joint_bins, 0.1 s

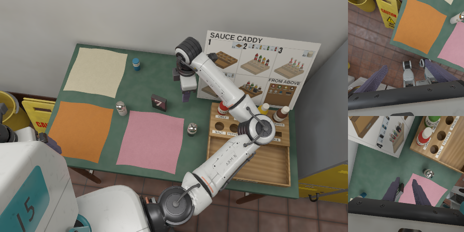R joints 87 73 -70 98 -89 107 -51, 427 -429 977, 0 -1 -100, -97 24 0, 43. L joints 113 36 -87 115 -66 96 -98, 355 114 1032, 0 0 -100, 0 -100 0, 128. Torso joints 323. Base. Camera 13 -212 1838, 36 -15 -92, -36 -93 1

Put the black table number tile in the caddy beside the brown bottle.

128 121 128 128 127 128 147 85 128 128 128 128 128 128 128 255 128 128 128 128
